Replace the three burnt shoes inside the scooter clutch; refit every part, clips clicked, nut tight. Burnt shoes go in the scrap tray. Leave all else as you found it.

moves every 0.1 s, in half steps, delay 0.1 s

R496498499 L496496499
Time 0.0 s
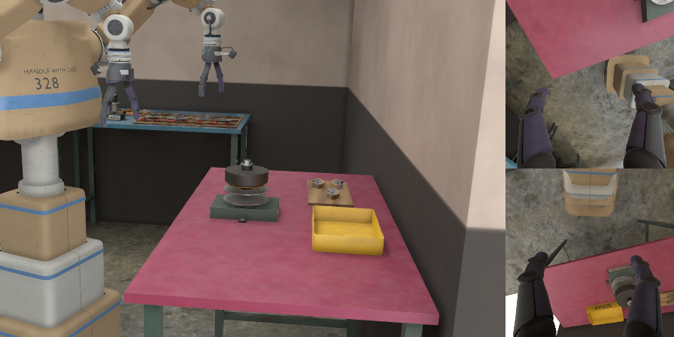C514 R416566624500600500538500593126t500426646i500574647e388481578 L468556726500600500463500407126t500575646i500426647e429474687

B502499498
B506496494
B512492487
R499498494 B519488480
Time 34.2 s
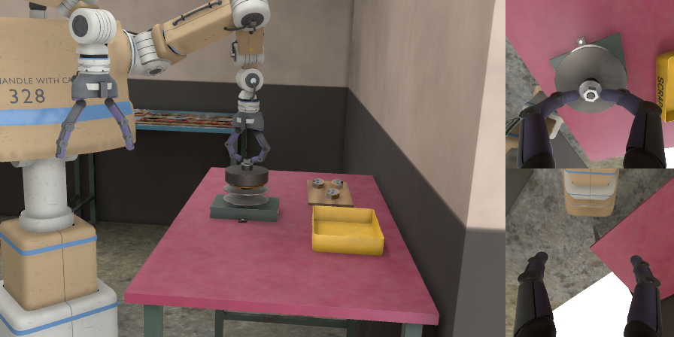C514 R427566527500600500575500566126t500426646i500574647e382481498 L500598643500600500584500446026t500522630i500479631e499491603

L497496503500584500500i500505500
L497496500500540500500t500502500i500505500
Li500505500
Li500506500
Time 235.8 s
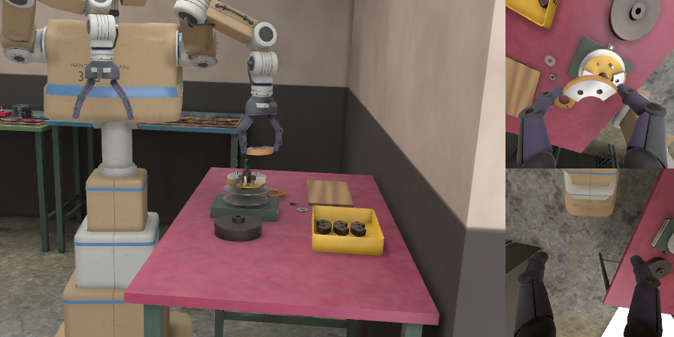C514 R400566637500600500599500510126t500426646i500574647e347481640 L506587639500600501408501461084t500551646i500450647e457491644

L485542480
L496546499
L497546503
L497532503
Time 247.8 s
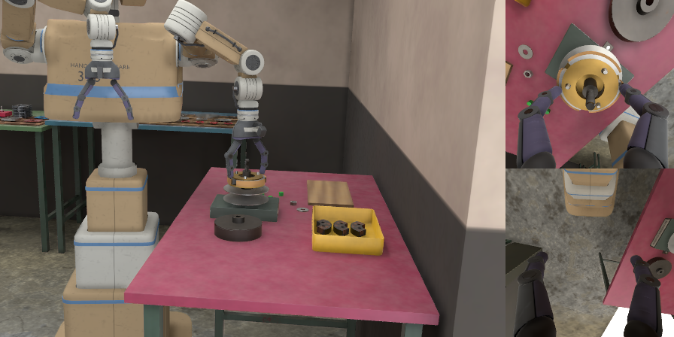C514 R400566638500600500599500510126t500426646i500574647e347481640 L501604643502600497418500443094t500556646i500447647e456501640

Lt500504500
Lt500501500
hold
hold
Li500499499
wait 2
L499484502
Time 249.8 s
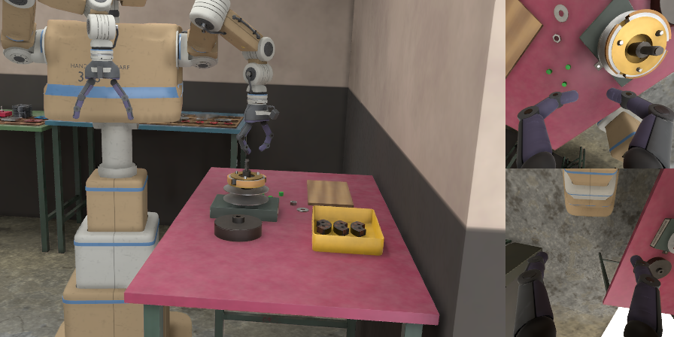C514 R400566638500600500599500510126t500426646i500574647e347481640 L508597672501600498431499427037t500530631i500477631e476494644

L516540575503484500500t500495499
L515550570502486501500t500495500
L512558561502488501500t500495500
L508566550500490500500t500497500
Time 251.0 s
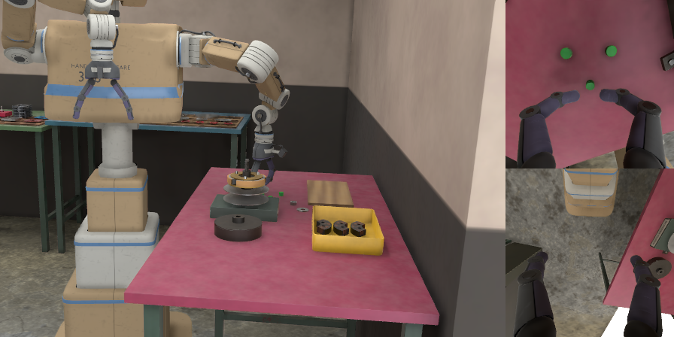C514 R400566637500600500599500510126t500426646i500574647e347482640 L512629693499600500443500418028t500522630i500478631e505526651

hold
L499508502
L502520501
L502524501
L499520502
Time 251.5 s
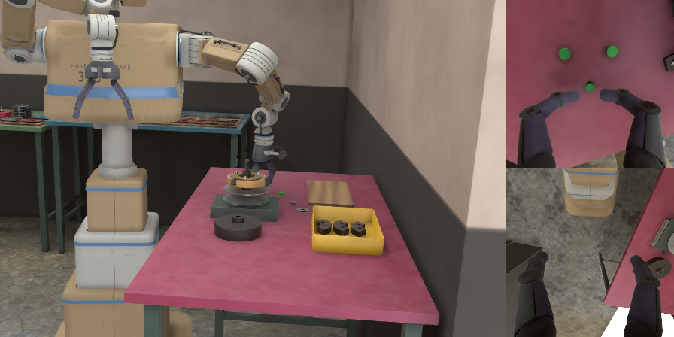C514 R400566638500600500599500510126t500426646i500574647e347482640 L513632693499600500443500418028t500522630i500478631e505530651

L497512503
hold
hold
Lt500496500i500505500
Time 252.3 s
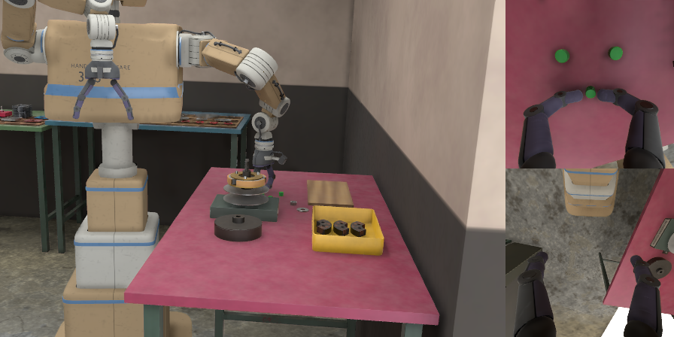C514 R400566638500600500599500510126t500426646i500574647e347482640 L513634693499600500443500418018t500518630i500484631e505531651

Lt500497500i500505500
Lt500496500i500505500
Lt500496500i500505500
Lt500498498i500505497
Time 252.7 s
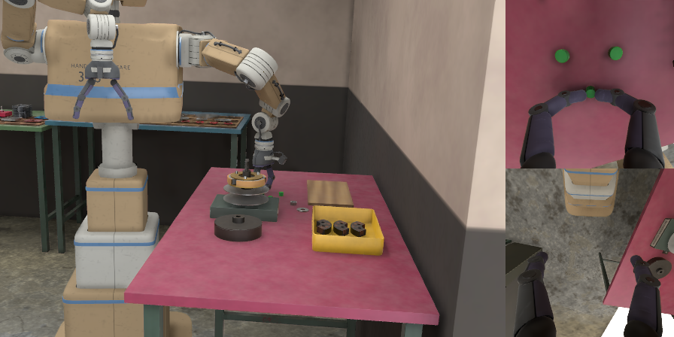C514 R400566638500600500599500510126t500426646i500574647e347482640 L513634693500600500443500418010t500514631i500489631e505531651

Lt500491493i500516489
Lt500489492i500519486
Lt500490494i500516489
Lt500489494i500519489
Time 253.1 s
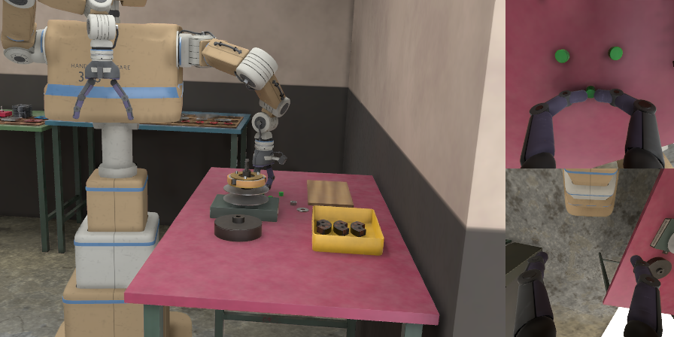C514 R400566638500600500599500510126t500426646i500574647e347482640 L513634693499600500443500418009t500514629i500489630e505531651

Li500519488
Lt500488493
hold
hold
L497468497
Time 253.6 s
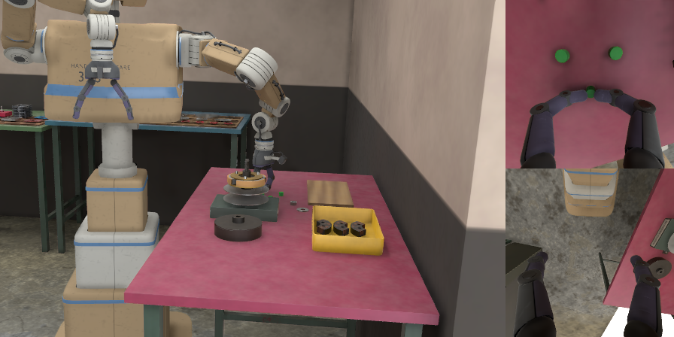C514 R400566638500600500599500510126t500426646i500574647e347482640 L513634693500600500443500418009t500514630i500489631e505531651

L494434492
L483402470
L472390446e426384460
L462390420e385378457
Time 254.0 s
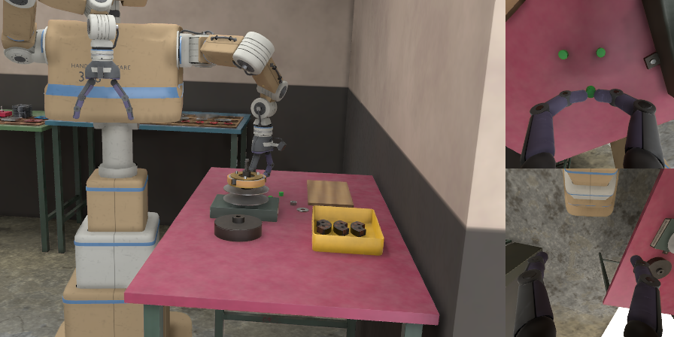C514 R400566638500600500599500510126t500426646i500574647e347481640 L510617687500600500443500418009t500514630i500489631e498514647

L455398401e351390464
L449414391500498500500e336412479
L448426387
L448442387
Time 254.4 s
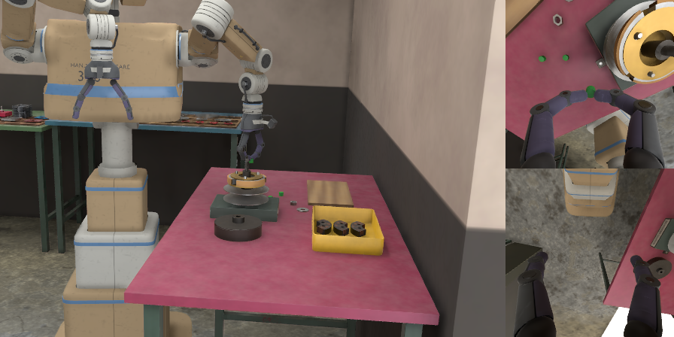C514 R400566637500600500599500510126t500426646i500574647e347481640 L500599665500600500444500417009t500514630i500489631e465495642

L451460395
L466492425
L482522462
L492538488
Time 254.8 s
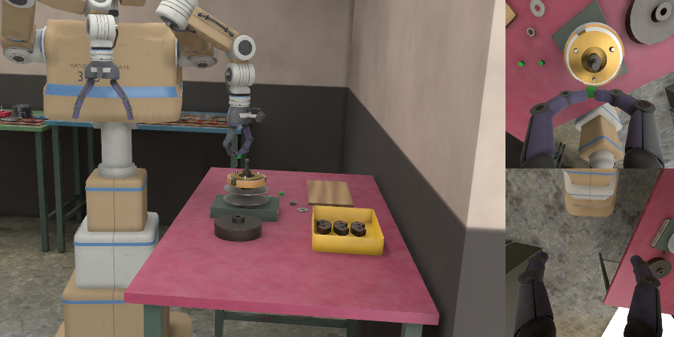C514 R400566638500600500599500510126t500426646i500574647e347481640 L493597649500600500444500417009t500514630i500489631e450494643

L497538500
L497524503
hold
hold
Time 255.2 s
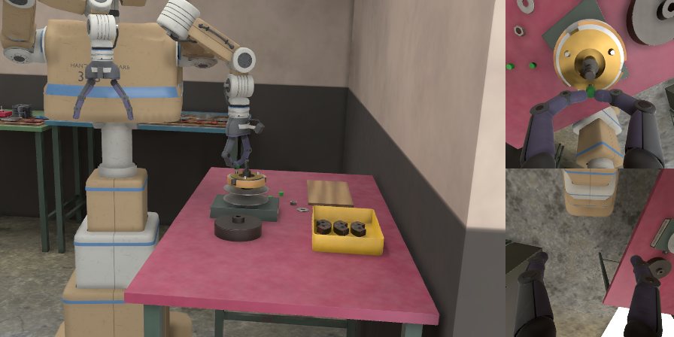C514 R400566638500600500599500510126t500426646i500574647e347481640 L493603648500600500444500417009t500514630i500489631e451499641

hold
L499498502
hold
L499500502
L499504502
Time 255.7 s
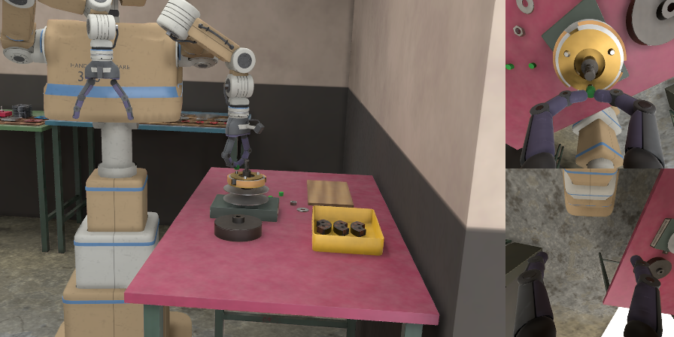C514 R400566637500600500599500510126t500426646i500574647e347481640 L493603648500600500444500417009t500514630i500489631e451499641

L497508503
L497510503
L497510503
L499508502
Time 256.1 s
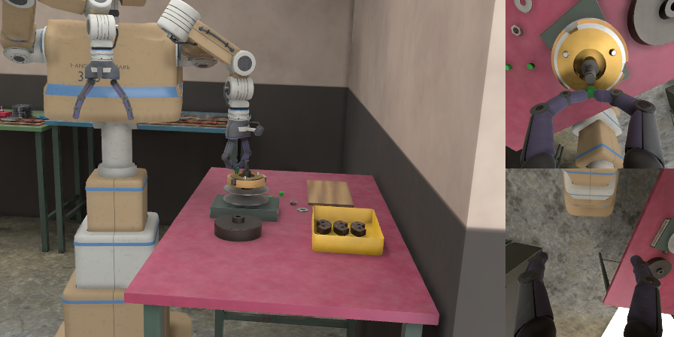C514 R400566638500600500599500510126t500426646i500574647e347481640 L493605648500600500444500417009t500514630i500489631e452501640

L499508502t500491495i500517489
L500510500e503506497
L500514500e505508497
L500518500
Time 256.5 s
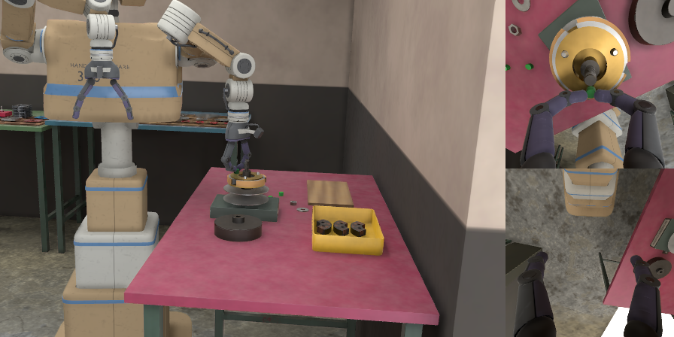C514 R400566638500600500599500510126t500426646i500574647e347482640 L493606648500600500444500417009t500514629i500489629e453502640

L499520502t500489495
L499520502i500519491
L502498501
Lt500488495i500520490
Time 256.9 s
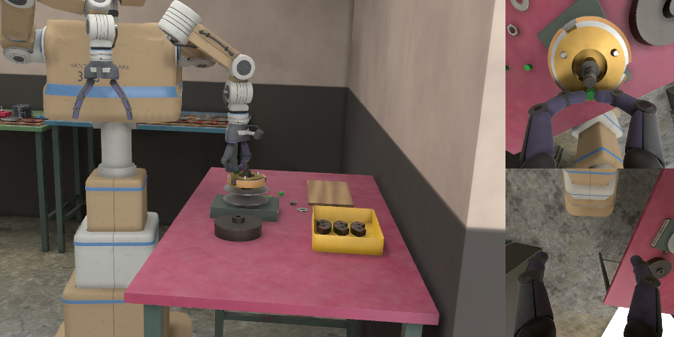C514 R400566638500600500599500510126t500426646i500574647e347482640 L493607648500600500444500417009t500514628i500488628e453502640

Lt500487493i500521488
Li500522486
hold
Lt500486492i500523485
L499498502
Lt500485491i500524483
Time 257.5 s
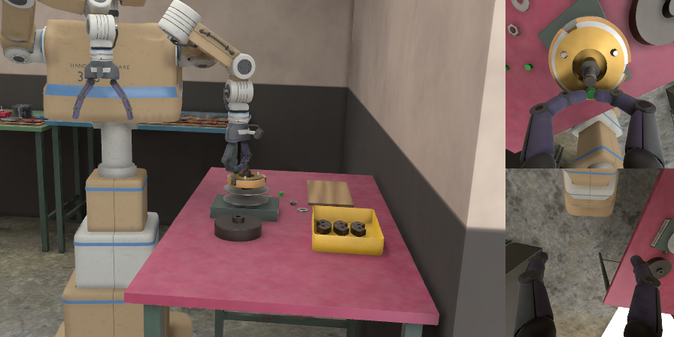C514 R400566637500600500599500510126t500426646i500574647e347482640 L493606648500600500444500417008t500514629i500489630e453502640

hold
Lt500484489i500525481
L499496502
Lt500483489i500526480
Li500527479
hold
Lt500484489i500526480
Lt500492495i500513492
Lt500501500i500500501
Lt500503500i500498500
Lt500505500i500495500
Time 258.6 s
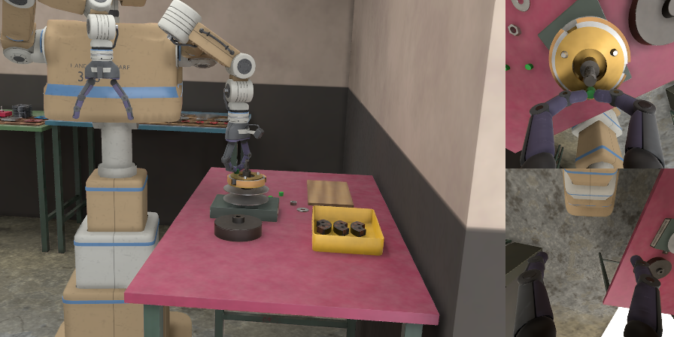C514 R400566638500600500599500510126t500426646i500574647e347481640 L493606648500600500444500417010t500515629i500488631e452501640

Lt500510501i500489500
Lt500507501i500489500
Lt500503500i500493500
Li500498500
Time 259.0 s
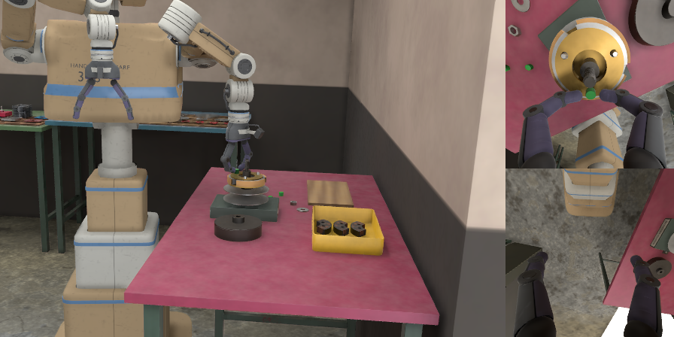C514 R400566637500600500599500510126t500426646i500574647e347481640 L493606648500600500444500417028t500523630i500479631e453502640

L497498503t500499500
hold
L497482503
L499462502
L507448511500494500500
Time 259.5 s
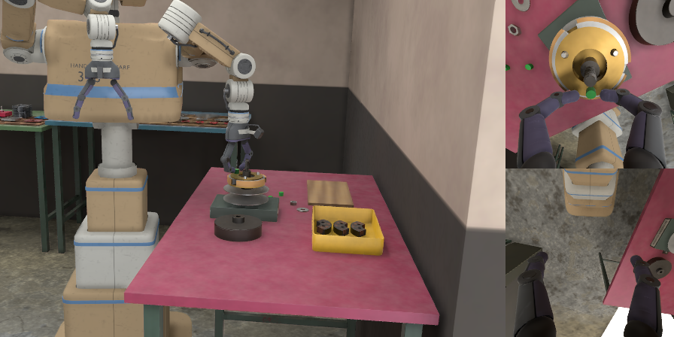C514 R400566637500600500599500510126t500426646i500574647e347481640 L493603648500600500444500417028t500522630i500478631e452499641

L517446527500484500500
L541468554500464500500
L564500583500444500500
L577528602502432501500
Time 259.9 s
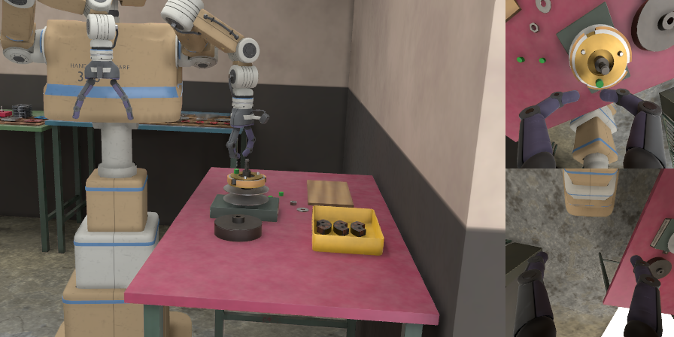C514 R400566638500600500599500510126t500426646i500574647e347481640 L499597656500600499460499408028t500522630i500478631e463494642

L578546603503432500500e644540507
L575558601501434498500
L571564597500436497500
L567576591501438498500
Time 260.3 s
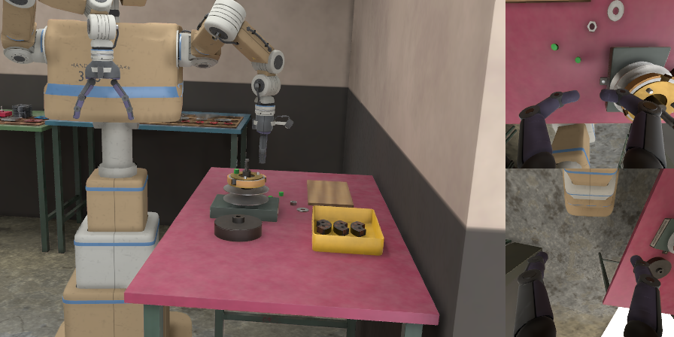C514 R400566638500600500599500510126t500426646i500574647e347481640 L516607677499600500508500400028t500522630i500478631e493504646

L559584582501446498500
L543582561500460497500
L525570536500476497500
L509544515
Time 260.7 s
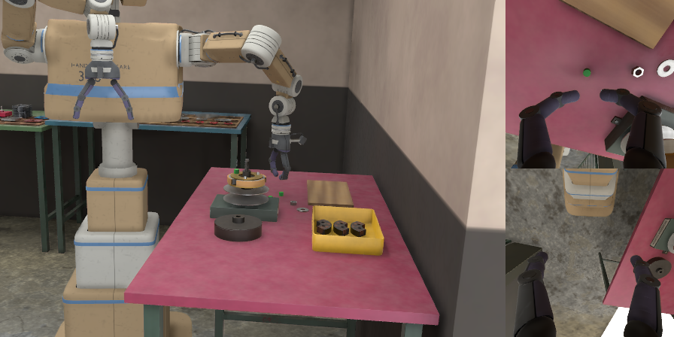C514 R400566638500600500599500510126t500426646i500574647e347481640 L528626692500600500542500409028t500522630i500478631e510521655

L499514504500498500500
hold
L499496502
L499498502
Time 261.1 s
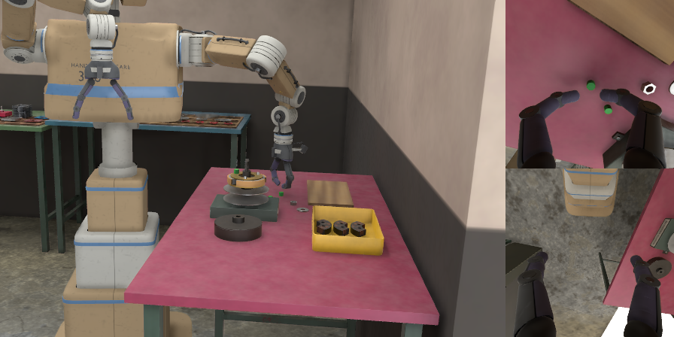C514 R400566637500600500599500510126t500426646i500574647e347481640 L528629692499600500543500410028t500522630i500478631e511523656

L499506502
L499516502
L500522503
L499520502
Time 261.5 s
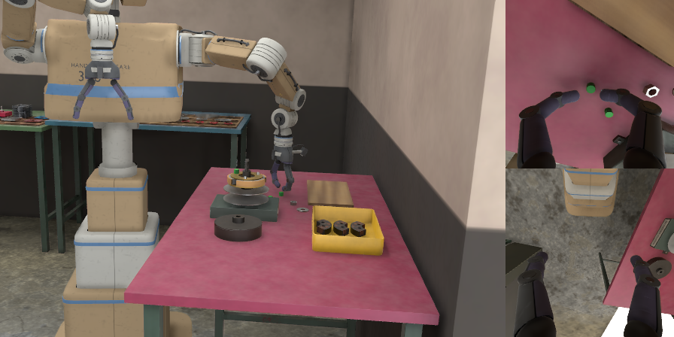C514 R400566638500600500599500510126t500426646i500574647e347481640 L528633693499600500543500410028t500522630i500478631e511526656

L499514502
hold
hold
Lt500498500i500502500
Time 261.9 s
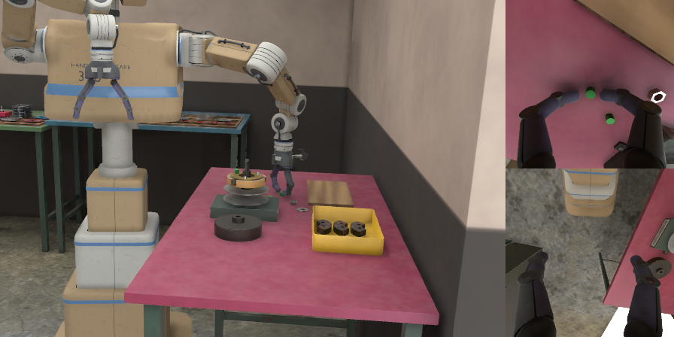C514 R400566638500600500599500510126t500426646i500574647e347481640 L528634692500600500543500410027t500522630i500478631e511527657

Lt500495500i500505500
Li500505500
Li500505500
Lt500498500i500505500
Lt500497500i500505500
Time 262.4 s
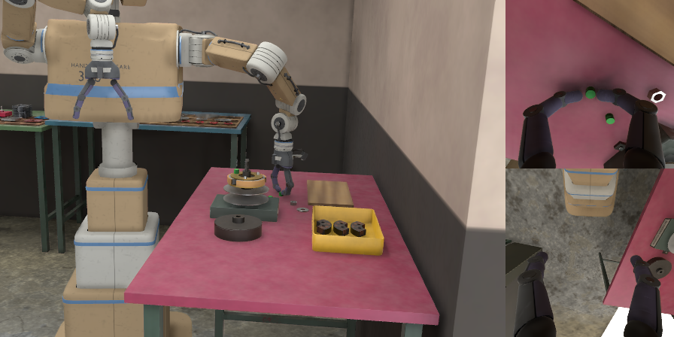C514 R400566638500600500599500510126t500426646i500574647e347481640 L528634692500600500543500410018t500518630i500483631e511527657

Lt500497500i500505500
Lt500496500i500505500
Lt500496500i500505500
Lt500498498i500505497
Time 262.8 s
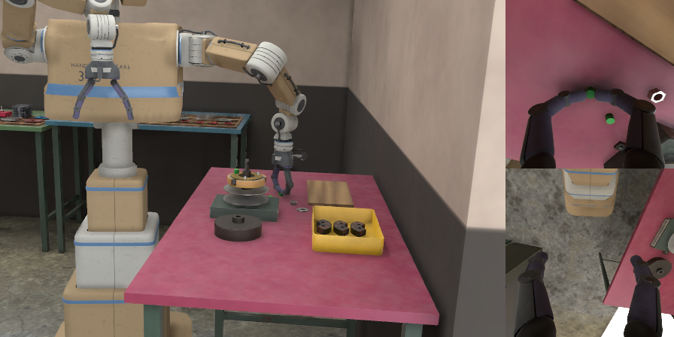C514 R400566638500600500599500510126t500426646i500574647e347481640 L528634692500600500543500410009t500514631i500488631e511527657

hold
Lt500497497i500507496
Lt500496498
Li500506498
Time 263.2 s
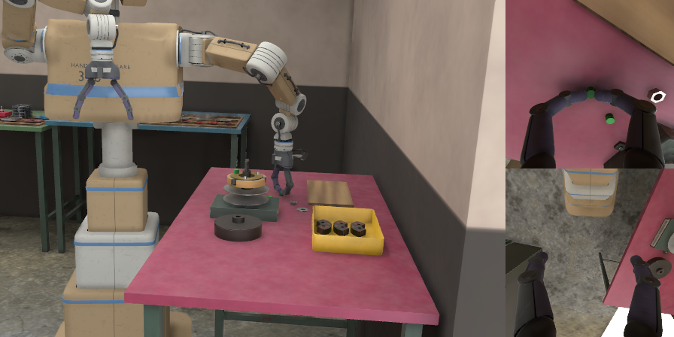C514 R400566638500600500599500510126t500426646i500574647e347481640 L528634692500600500543500410009t500515630i500489630e511527657

hold
Lt500495498i500507496
L497478497i500508496e498478496
L494452492t500494498i500509495
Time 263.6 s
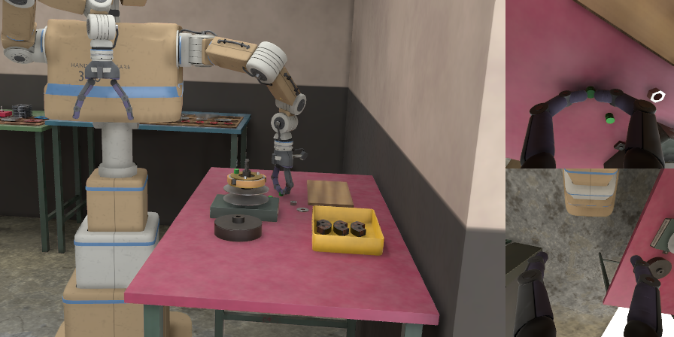C514 R400566638500600500599500510126t500426646i500574647e347481640 L528632692500600500543500410009t500514630i500489631e511526656

L483422468t500494497i500510495
L470404439t500493496i500511494
L459398415
L455404404t500492495i500512493
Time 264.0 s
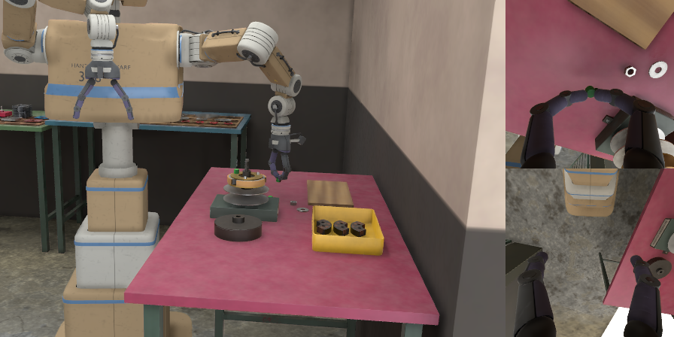C514 R400566637500600500599500510126t500426646i500574647e347481640 L523615680500600500543500410009t500514631i500489631e499509648

L453410397
L451416393t500491494i500514492
L450426394e389438494
L453442399t500490494i500515491e408454502
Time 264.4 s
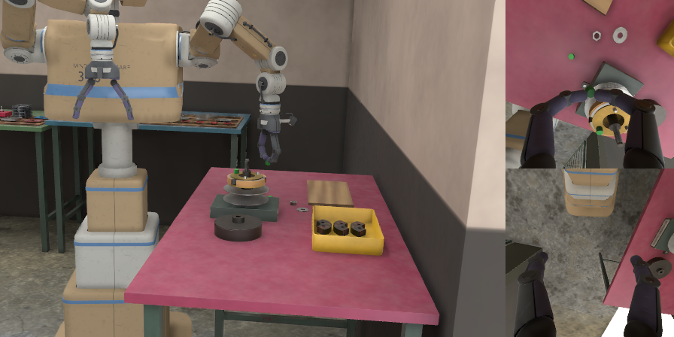C514 R400566638500600500599500510126t500426646i500574647e347481640 L512596655500600500543500410009t500514631i500489631e474493644

L464474424t500489493i500516490
L479512459
L491534485t500488492i500517489
L497540497
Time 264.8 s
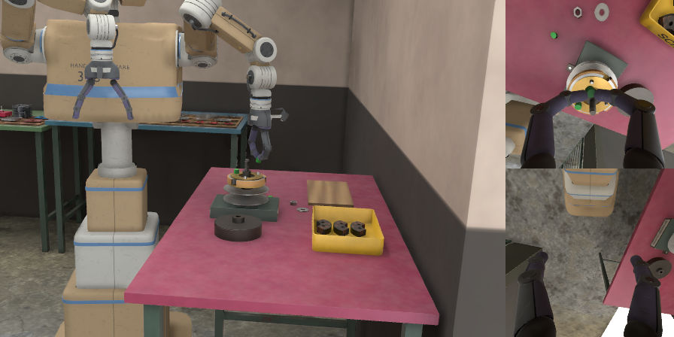C514 R400566638500600500599500510126t500426646i500574647e347481640 L509599647500600501543501410008t500514631i500489631e466494643

L497530503t500487492i500518488
Lt500487491i500519487
hold
Lt500486490i500520486
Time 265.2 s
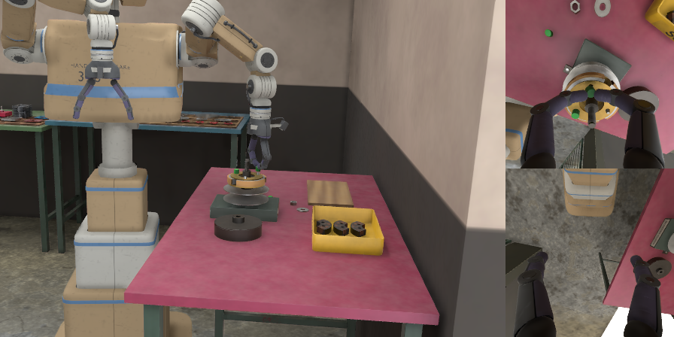C514 R400566638500600500599500510126t500426646i500574647e347481640 L509603647499600500543500410008t500514631i500489631e467497641

hold
L500498500t500485489i500522485
L500500500
L500502500t500484489i500523484
L497506500
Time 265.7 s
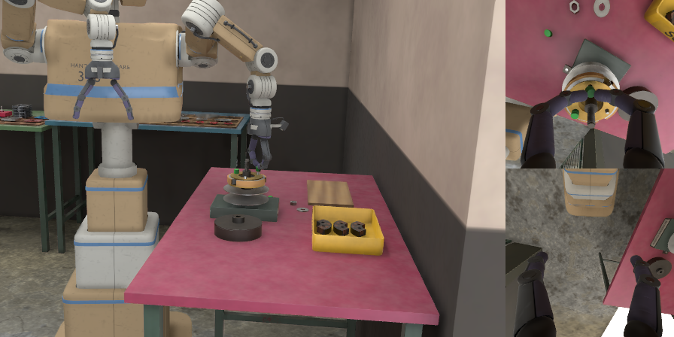C514 R400566637500600500599500510126t500426646i500574647e347481640 L509603647500600500543500410008t500514631i500489631e468497641

L496508502t500483487i500524482
L497510503
L497510503t500482486i500525481
L499510502i500527479
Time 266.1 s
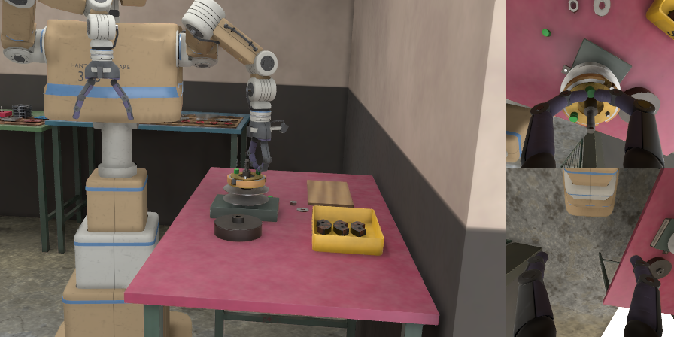C514 R400566638500600500599500510126t500426646i500574647e347481640 L509605647500600500543500410008t500514630i500489631e468499641

L499512502
L499516502t500483489i500529477
L499520502
L499524502t500482489i500530477
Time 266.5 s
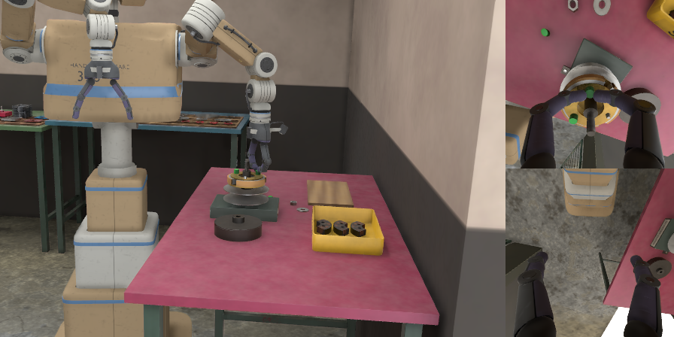C514 R400566638500600500599500510126t500426646i500574647e347481640 L509606647500600500543500410009t500513628i500487631e469500640

L500498503
hold
Lt500482488i500530476
hold
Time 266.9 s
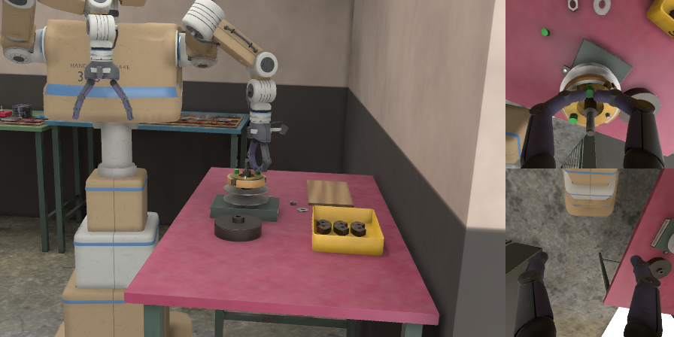C514 R400566637500600500599500510126t500426646i500574647e347482640 L509606647499600500543500410009t500512629i500487632e468499641

hold
hold
L499496502
hold
L499498502
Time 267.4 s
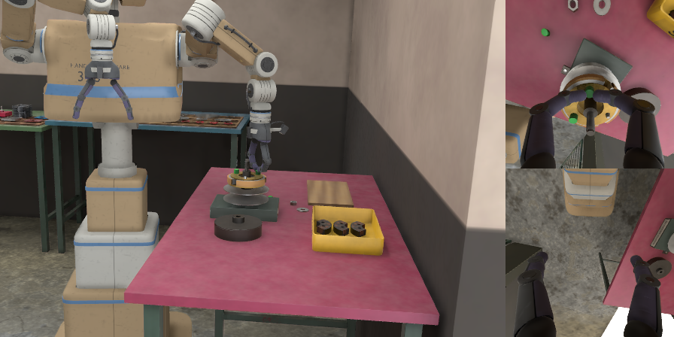C514 R400566638500600500599500510126t500426646i500574647e347481640 L509605647500600500543500410008t500512629i500488632e468499641

hold
L497496503
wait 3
Lt500487491i500524483
Lt500496498i500508496
Lt500501500i500499500
Lt500504500i500496500
Lt500506500i500493500
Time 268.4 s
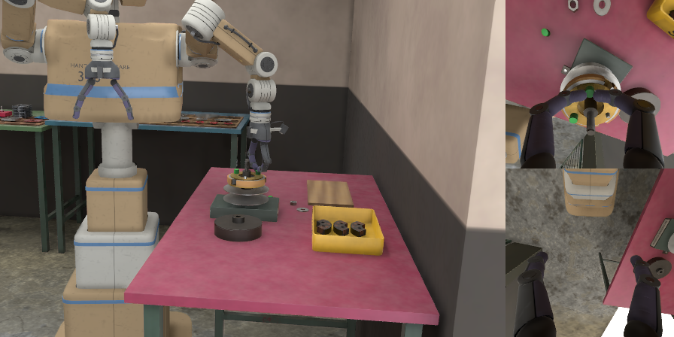C514 R400566638500600500599500510126t500426646i500574647e347481640 L509605647500600500543500410009t500513629i500487632e468499641

Lt500509500i500489499
Li500492499
Lt500503501i500496499
hold
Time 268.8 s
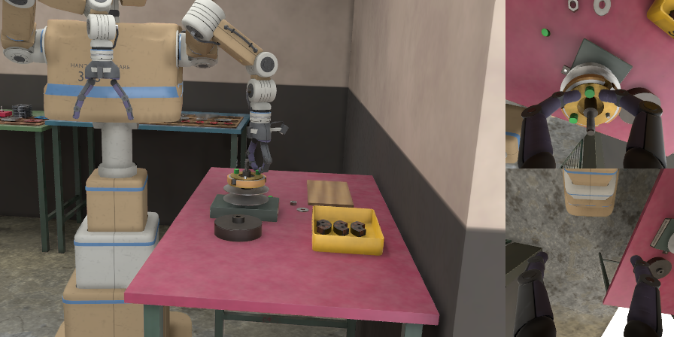C514 R400566637500600500599500510126t500426646i500574647e347481640 L509605647500600500543500410028t500522629i500478631e468499641

hold
L499492502
L499476502
L501464508500494500500
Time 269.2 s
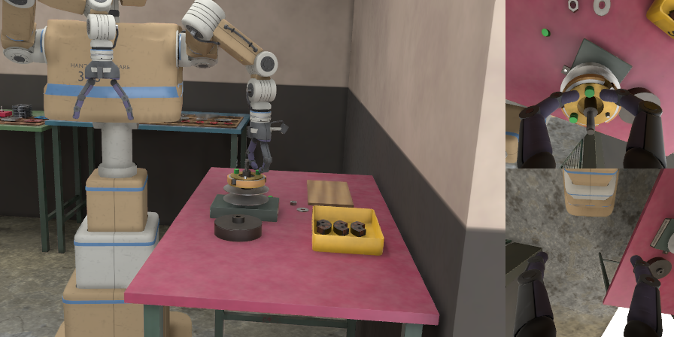C514 R400566637500600500599500510126t500426646i500574647e347481640 L509604647500600500543500410028t500522630i500478631e468498641

L508468535500470500500
L516486560500446500500
L523508579500428500500
L526528588500420500500
